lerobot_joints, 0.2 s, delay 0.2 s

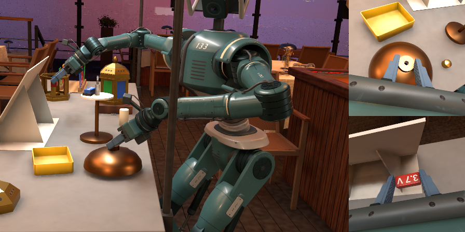R joints 119 82 -122 115 -128 55 60, 524 -427 176, 72 -17 -67, -23 -97 0, 51. L joints 70 72 -89 125 -111 29 8, 448 165 85, 49 -60 -64, -77 -64 1, 31. Torso joints 346. Base. Camera 816 1340 485, -42 -88 -24, -91 41 6
{"right_j1.pos": 118.5, "right_j2.pos": 81.6, "right_j3.pos": -122.0, "right_j4.pos": 114.9, "right_j5.pos": -128.2, "right_j6.pos": 54.7, "right_j7.pos": 60.1, "right_grip.pos": 46, "left_j1.pos": 70.4, "left_j2.pos": 71.6, "left_j3.pos": -89.4, "left_j4.pos": 124.5, "left_j5.pos": -111.3, "left_j6.pos": 28.8, "left_j7.pos": 8.4, "left_grip.pos": 28, "t1.pos": 345.6, "forward.pos": 0.0, "left.pos": 0.0, "turn_left.pos": 0.0}

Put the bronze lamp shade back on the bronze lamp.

{"right_j1.pos": 118.5, "right_j2.pos": 81.7, "right_j3.pos": -122.0, "right_j4.pos": 114.9, "right_j5.pos": -128.4, "right_j6.pos": 54.6, "right_j7.pos": 60.1, "right_grip.pos": 37, "left_j1.pos": 76.8, "left_j2.pos": 66.9, "left_j3.pos": -81.9, "left_j4.pos": 129.5, "left_j5.pos": -109.2, "left_j6.pos": 41.2, "left_j7.pos": 17.6, "left_grip.pos": 0, "t1.pos": 346.5, "forward.pos": -0.1, "left.pos": 0.2, "turn_left.pos": 0.0}
